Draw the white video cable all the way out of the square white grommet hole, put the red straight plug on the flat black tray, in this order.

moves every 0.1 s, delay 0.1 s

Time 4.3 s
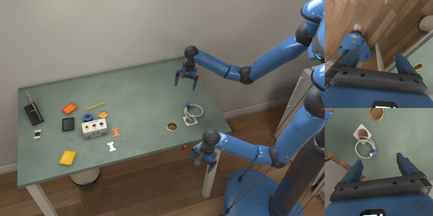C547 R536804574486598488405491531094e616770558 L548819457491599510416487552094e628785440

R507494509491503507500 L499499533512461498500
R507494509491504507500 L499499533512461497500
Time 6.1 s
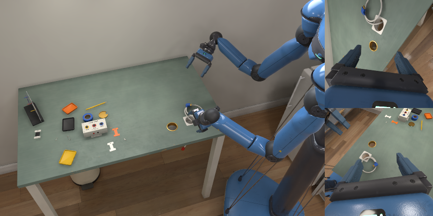C547 R549791592443557440423488562094e637777572 L545817522475578557563558448094e627785447

R507492510489503504500 L498498531519466477500
R508492510489503504500 L498498531520467475500
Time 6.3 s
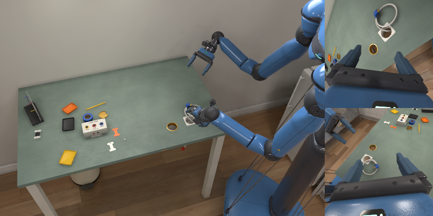C547 R550790594441551438424491564094e638777574 L544817528474576560579553468094e626784449

R508493510488502504500 L499497532520467474500
R507493510488502504500 L499497532520467473500
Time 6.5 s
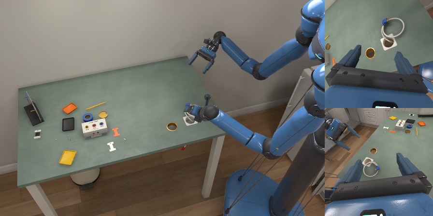C547 R552788596438543434425494566094e639776575 L544816535473571565593538497094e624784451

R507492509489502504500 L499498530520470473500
R506494507492501503500 L499498523516477478500
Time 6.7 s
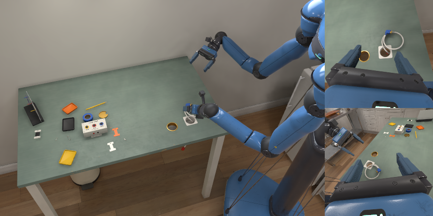C547 R554787599436536432427498568094e640776576 L544816542472567569596516524094e623783453

R504496505495501502500 L500498514510485485500
R502498502497500501500 L500499506505492493500
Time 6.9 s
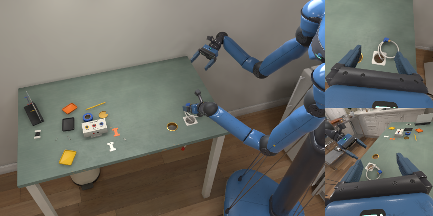C547 R555786600435531431427500568094e640776577 L544815546471565570593501538094e622783454

hold
R500499499500500500500 L500500500
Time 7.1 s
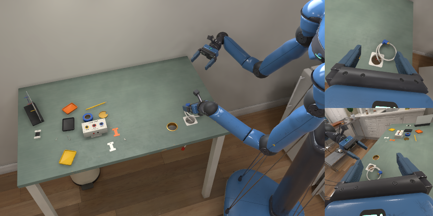C547 R555786600435531430427500568094e640776577 L543815546470564570592500539094e623783454

hold
L500501501500501500460
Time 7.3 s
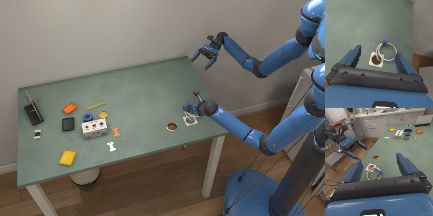C547 R555786600435531431427500568094e640776577 L543815546471564571592500538094e623783454

L499511506500501500460
L497522512500502500460
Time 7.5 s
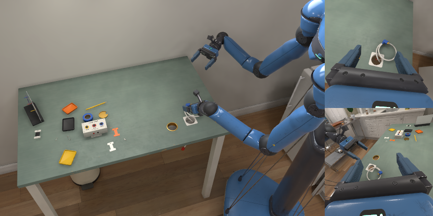C547 R555786600435531431427500568094e640776577 L543819548471564571593500537081e622783455

L495531516500503500460
L494536518500503500471
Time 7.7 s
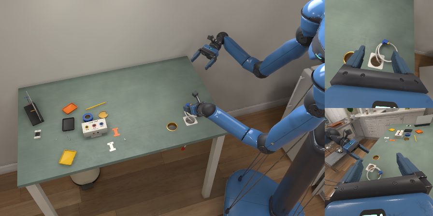C547 R555786600435531431427500568094e640776577 L542824551473564571593500536060e619782457

L495536518500503500500
L495534517500503500500
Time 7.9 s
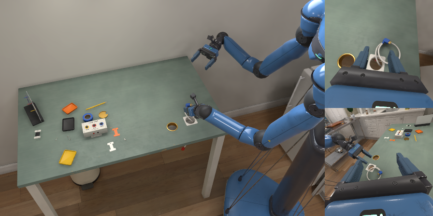C547 R554786600435531431427500568094e640776577 L541835556475564572594500533045e615780461

L496529514500502501500
L497523511500502501500
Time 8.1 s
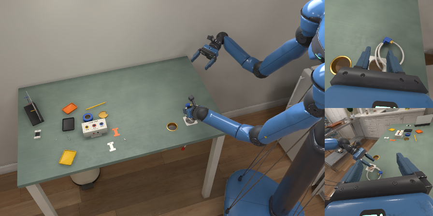C547 R554786600435531431427500568094e640776577 L540839558476564573595500532045e611777465

L498520508500501500500
L498518507
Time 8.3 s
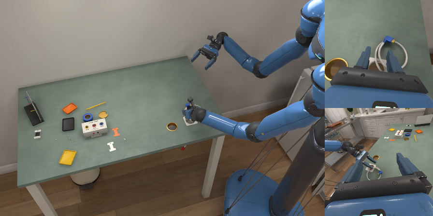C547 R555786600435531431427500568094e640776577 L539844560476564573595500531045e608774468

L499517506
L498515505
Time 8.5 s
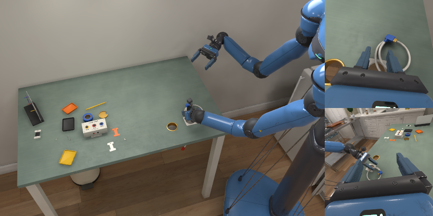C547 R555786600435531431427500568094e640776577 L539849562476564573595500531045e605772472

L499509502
hold
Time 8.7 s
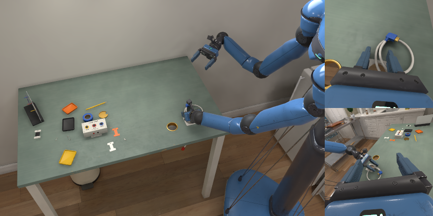C547 R555786600435531431427500568094e640776577 L539850562476564573595500531045e602769474

hold
hold
